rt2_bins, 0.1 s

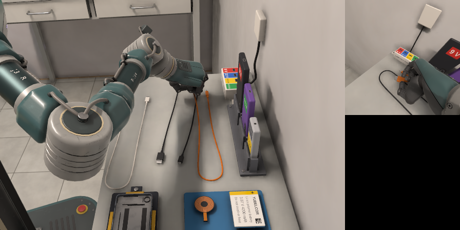R 534 -131 27, 14 29 -95, 98 -16 10, 3, tips 16 34 107, 19 60 109, 6 43 68, -9 40 60, -21 40 54. Base. Camera 253 -897 597, 22 75 -63, 94 -33 -6

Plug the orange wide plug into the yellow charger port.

0 132 127 135 115 120 142 255 128 125 130 127 131 131 128 128 127 128 128 128 128 129 127 128 128 128
